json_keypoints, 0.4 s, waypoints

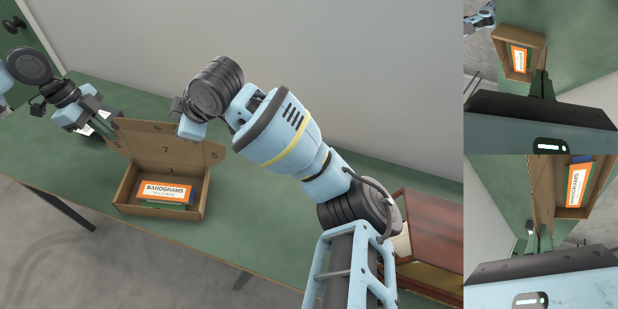R 510 -97 1106, 32 43 -84, -94 8 -32, 2. L 539 95 1041, -6 -45 -89, 100 -9 -2, 2. Base. Camera 148 -194 1500, 59 -5 -80, 0 -100 6
{"right": {"points": [471.2, -148.6, 1207.0, 520.5, -98.0, 1109.3, 499.5, -96.3, 1102.1]}, "left": {"points": [546.0, 148.6, 1148.3, 550.1, 93.8, 1041.1, 528.2, 95.8, 1041.4]}, "base": [0.0, 0.0, 0.000]}

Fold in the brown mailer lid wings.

{"right": {"points": [405.9, -144.4, 1162.3, 498.5, -96.1, 1102.4, 485.8, -95.2, 1086.9]}, "left": {"points": [547.0, 148.6, 1148.5, 549.1, 93.9, 1041.2, 529.2, 95.7, 1041.7]}, "base": [0.0, -0.2, 0.000]}
